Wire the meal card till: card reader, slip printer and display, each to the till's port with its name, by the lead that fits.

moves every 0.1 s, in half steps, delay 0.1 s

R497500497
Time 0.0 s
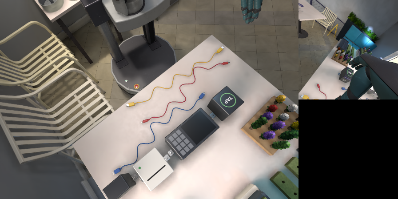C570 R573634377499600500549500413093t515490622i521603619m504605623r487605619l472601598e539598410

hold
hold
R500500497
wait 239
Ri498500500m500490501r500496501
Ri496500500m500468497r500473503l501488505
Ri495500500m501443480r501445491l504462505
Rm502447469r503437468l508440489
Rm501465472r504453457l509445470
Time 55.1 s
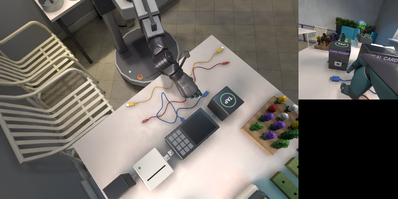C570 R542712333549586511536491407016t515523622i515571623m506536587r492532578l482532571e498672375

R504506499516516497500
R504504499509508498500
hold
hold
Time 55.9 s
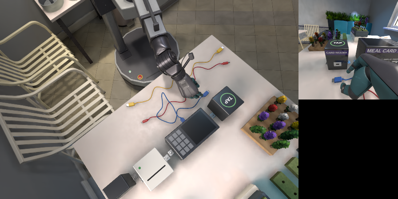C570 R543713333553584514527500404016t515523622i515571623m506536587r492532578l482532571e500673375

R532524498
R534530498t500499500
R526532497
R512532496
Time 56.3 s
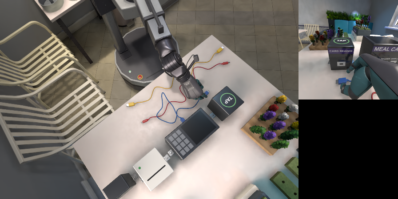C570 R550719333553584515527500404017t515522622i515572623m506536587r492532578l482532571e506678375

R503528497
R500522500
R499512498
hold
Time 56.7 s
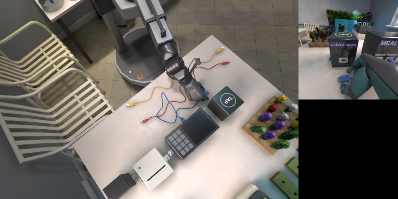C570 R551724333553584514527500404017t515523622i515572623m506536587r492532578l482532571e506682374

hold
hold
hold
Rt498500501
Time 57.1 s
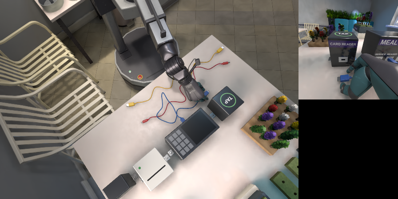C570 R551724332553584514527500404017t516523622i515572623m506536587r492532578l482532571e506682374

hold
hold
Rt499502500i500492499
Rt499505500i501491499
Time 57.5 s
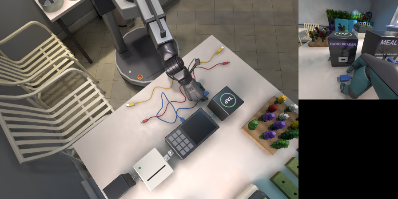C570 R551724332553584515527500404016t516523622i515572623m506536587r492532578l482532571e506682374

Ri500492499
R502502499t499505500i500498500
Rt499505499
Rt498505500i500499500
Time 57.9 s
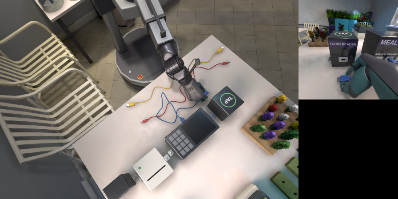C570 R551724333553584515527500404008t517527622i515564622m506536587r492532578l482532571e506682374

Rt498505500i500497500
Rt498505500i500495499
Rt498502499i500499500
Rt499508497i501494499m500500499r500499498l500500499
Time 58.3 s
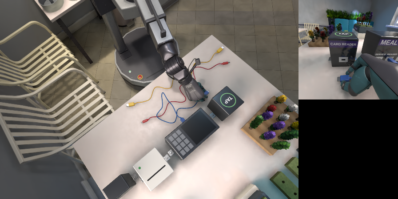C570 R551724333553584514527500404005t517529623i516562622m506536587r492532578l482532571e506682374

Rt500515495i502487497m500498496r500499496l501500497
Rt500519493i503481495l502499496
Rt500513496i502489497m501498496r500499496l502500496
Rt500512496i501493498m501498496r500499496l502500496
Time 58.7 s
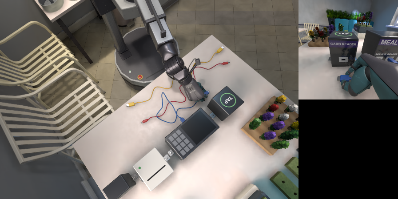C570 R551724333553584514527500404001t517531622i516559622m506534584r492531575l483531567e506682374

Rt499509497i500497499m501498496r500499496l501499496
Rm500499496r500499496l501499496
Rm500499496r500499496l501499496
Ri501494499m500499496r500499496
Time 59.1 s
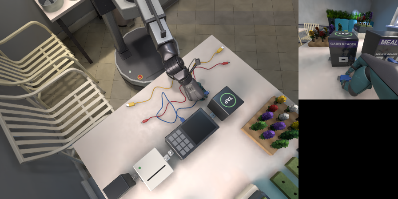C570 R551724333553584514527500404000t517531622i516561622m507533579r492530571l483530562e506682374

Rt500508498m500499496r500499496l501500498
Rm500500496r500499496l500501498
hold
hold
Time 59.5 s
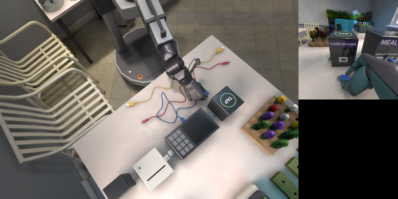C570 R551724333553584514527500404000t517531622i516561622m507532574r492528567l483530559e506682374

R499486498t500509497i501493498m500500498r500500497
R500468500500502500500t500510497i501492498m500500497l501500500
R498454501500508500500t500513496i502489497l501500499
R500450503500516500500r499501498
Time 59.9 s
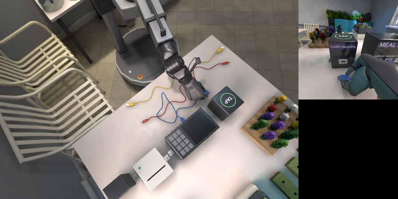C570 R551719333553584514525500403000t517532622i516561622m507532572r492528565l483531558e506676376

R499460506500526500500m500500499r499501498
R499476508500534500500
R499484508502536499500
R499490508500536500500t501514495i502486496r500500498
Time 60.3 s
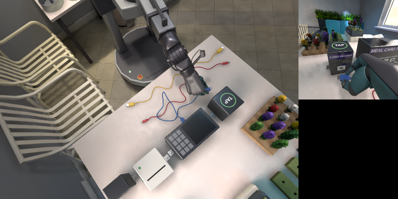C570 R551711334554584502504500400000t517532622i517561622m507532570r492529565l483531557e510671384

R499494508500536500500t501516494i502484495
R501496507500536500500t501519493i502481494
R501496507500536500500t501516494i502484495m500500499
R501498507500536500500t501518493i503482494l500500501
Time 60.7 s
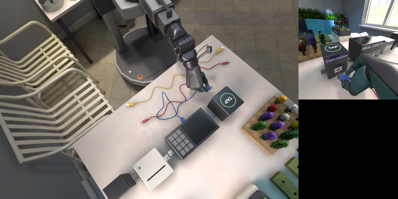C570 R551710335553584487476500403000t517533622i516561622m507532570r492529564l483531556e517670392

R501500507500536500500t502521492i504479493
R501502507502536499500t502523490i504477492
R502502506502536499500t502524490
R503504503500536500500i501476491
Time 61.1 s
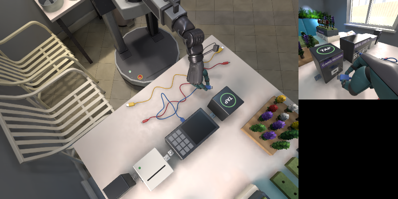C570 R550710337548584473451500413000t517533622i518560622m507532570r492529564l483531557e525670397

R504508502500536500500
R506510501501534502500t502517494i501484495l501500500
R506514498501530502500t502515495i500486496
R509518495500526500500t502513496i500489497
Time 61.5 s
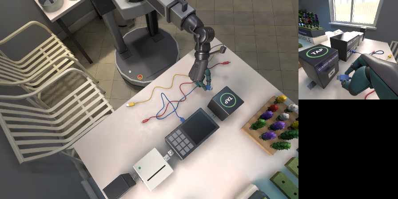C570 R551711337539584461430500429000t517532622i517560622m507532570r492529564l483531556e535672398

R511522491500516500500t501512496i501491498
R510524490500508500500
R504516492
hold
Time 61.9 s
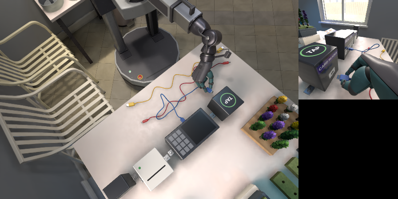C570 R553716335534584457422499437000t518532622i516560622m507532570r492529564l483531556e540675396

hold
hold
hold
hold
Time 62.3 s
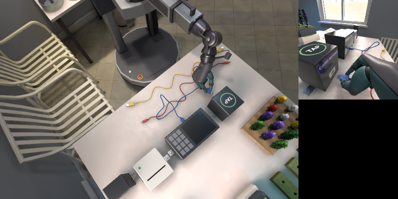C570 R553716335534584457422499437000t518532622i516560622m507532570r492529564l483531556e540675396

hold
hold
hold
hold
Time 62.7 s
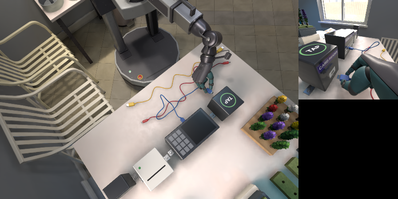C570 R553716335534584457422499437000t518532622i516560622m507532570r492529564l483531556e540675396

hold
hold
hold
R502500496503504500500
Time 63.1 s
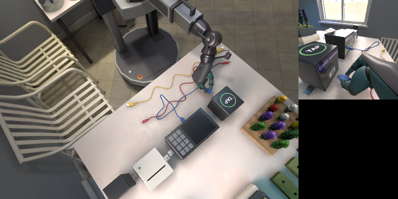C570 R553716335534584457422499437000t518532622i516560622m507532570r492529564l483531556e540675396

R502498493503510500500
R505498491503514500500
R507498489504518502500
R506498488506518501500
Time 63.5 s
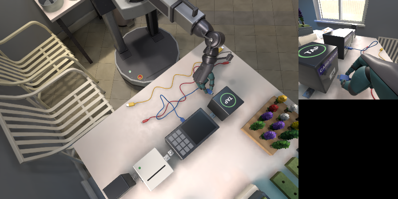C570 R554716334530585456417500444000t518532622i516560622m507532570r492529564l483531556e545674392

R504498489504516499500
R504498492503514500500
R503498495501510502500
hold
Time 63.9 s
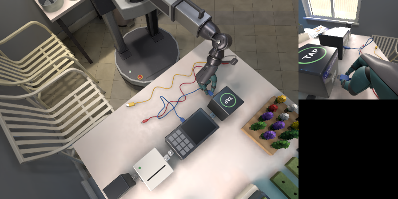C570 R555715332525586455411501454000t518532622i516560622m507532570r492529564l483531556e550673389

R500500497
hold
Rt499513495
hold
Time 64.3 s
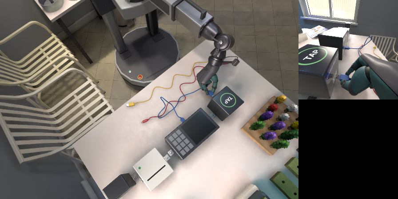C570 R555715332524586455411501455000t518532622i516560622m507532570r492529564l483531556e550673389

hold
hold
R504500492503502500500
R507500487
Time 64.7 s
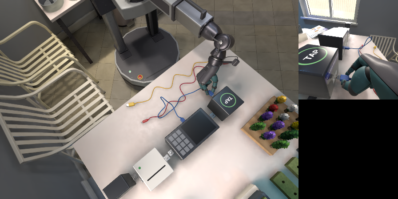C570 R555715332524586455411501455000t517532622i516560622m507532570r492529564l483531556e551673388

R506500485501500502500
R506502488
Rt501514496
R502500496t503514495i502489497
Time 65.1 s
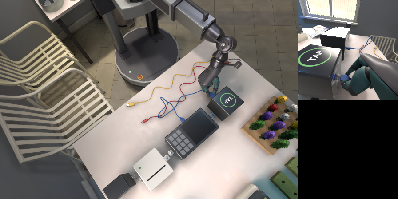C570 R556716330523587456410501455000t516532622i516560622m507532570r492529564l483531556e552673386

Rt503516494i502487496
Rt504518493i503484495
Rt503520493i503480494
Rt504522491i504478493
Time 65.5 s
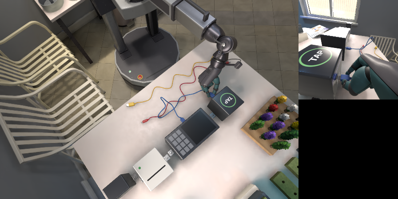C570 R557715330523587456411501455000t516533622i516561622m507532570r492529564l483531556e552673386

Rt504524490i504476491
Rt505528487i504473489
R503502497500504500500t504530485i502471487
R504502499500508500500t505531484
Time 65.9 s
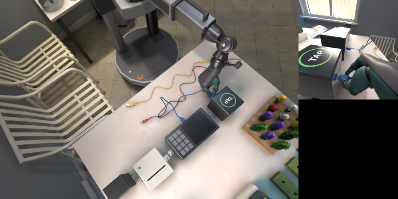C570 R557715330523587456410501456000t516533622i517560622m507532570r492529564l483531556e553673385

R504502499500510500500
R503502497500512500500i506470487
R505504496500510500500
R508504494500508500500
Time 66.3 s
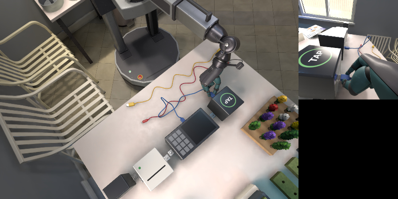C570 R557715330519587454407501463000t516534621i516560622m507532570r492529564l483531556e556673384

R510504490500506500500
R511504488502504499500t506529486
hold
hold
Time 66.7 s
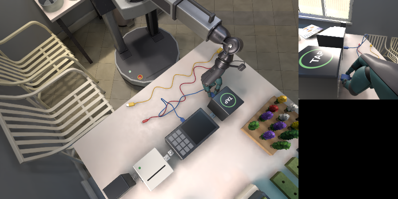C570 R558716329517587454406501467000t516535621i516561622m507532570r492529564l483531556e558673383

hold
hold
hold
R504504492499498498500
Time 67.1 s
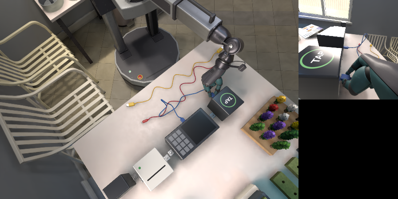C570 R558716329517587454406501467000t516535621i516561622m507532570r492529564l483531556e558673383

R504504489499496498500
R506504488
R508504488500500500500
R510504490
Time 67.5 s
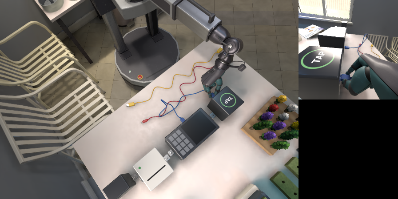C570 R559715328518587453406501465000t515535621i516561622m507532570r492529564l483531556e558673382

Rt509527486
hold
hold
hold
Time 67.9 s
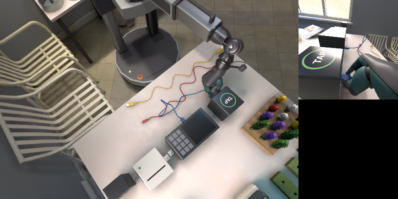C570 R559715328518587453406501466000t514536621i516562622m507532570r492529564l483531556e558673382

hold
R502504493500494500500
R497502497500490500500
R495502497500490500500
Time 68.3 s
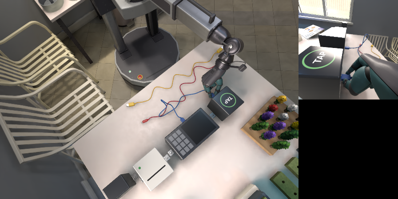C570 R559715328519587454407501463000t515535621i516562622m507532570r492529564l483531556e557673383

R495500497500490500500
R496500498
hold
hold
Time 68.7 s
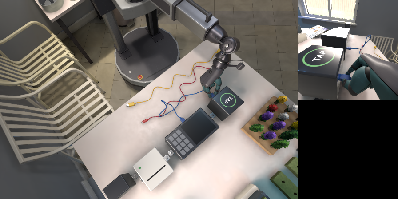C570 R558715329521587455409500458000t517534621i516561622m507532570r492529564l483531556e555673384

hold
hold
hold
hold
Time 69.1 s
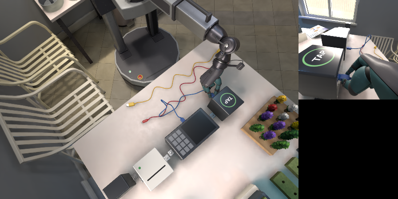C570 R558715329521587455409500458000t517534621i516561622m507532570r492529564l483531556e555673384

hold
hold
hold
hold
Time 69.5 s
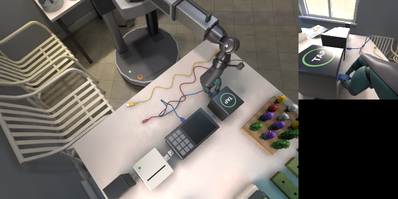C570 R558715329521587455409500458000t517534621i516561622m507532570r492529564l483531556e555673384

hold
hold
hold
hold
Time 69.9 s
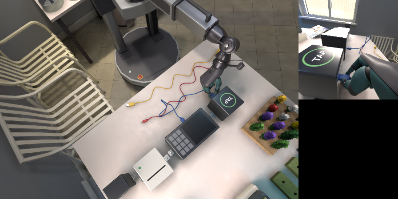C570 R558715329521587455409500458000t517534621i516561622m507532570r492529564l483531556e555673384

hold
hold
hold
hold
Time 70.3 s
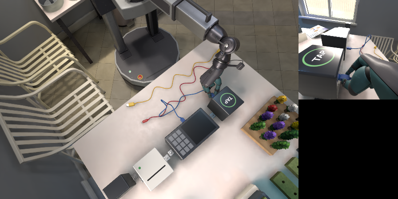C570 R558715329521587455409500458000t517534621i516561622m507532570r492529564l483531556e555673384

hold
hold
hold
hold
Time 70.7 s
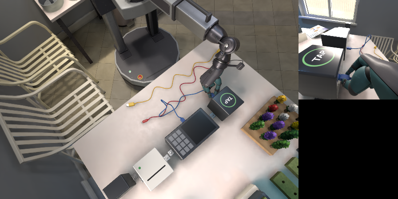C570 R558715329521587455409500458000t517534621i516561622m507532570r492529564l483531556e555673384

hold
hold
hold
hold
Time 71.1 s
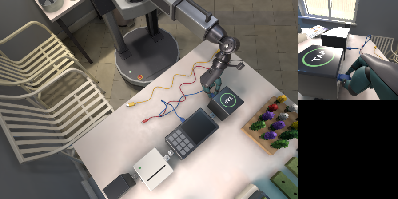C570 R558715329521587455409500458000t517534621i516561622m507532570r492529564l483531556e555673384

hold
hold
hold
hold
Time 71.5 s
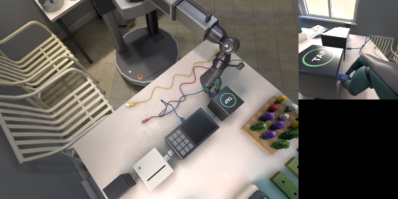C570 R558715329521587455409500458000t517534621i516561622m507532570r492529564l483531556e555673384

hold
hold
hold
hold
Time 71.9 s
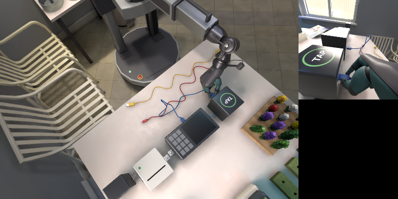C570 R558715329521587455409500458000t517534621i516561622m507532570r492529564l483531556e555673384

hold
hold
hold
hold
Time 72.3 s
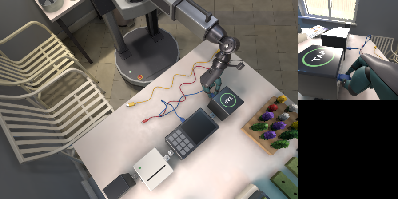C570 R558715329521587455409500458000t517534621i516561622m507532570r492529564l483531556e555673384

Rt506528487i506469487
hold
hold
hold
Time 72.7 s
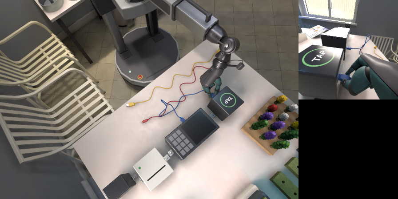C570 R558715329521587455409500458000t517534622i516560622m507532570r492529564l483531556e554673384

hold
hold
hold
hold
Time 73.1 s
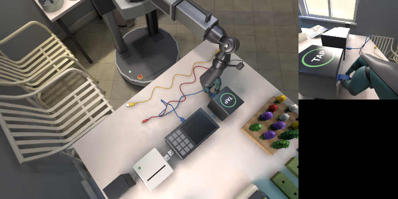C570 R558715329522587455409501458000t517533622i516560622m507532570r492529564l483531556e554673384

hold
hold
hold
hold
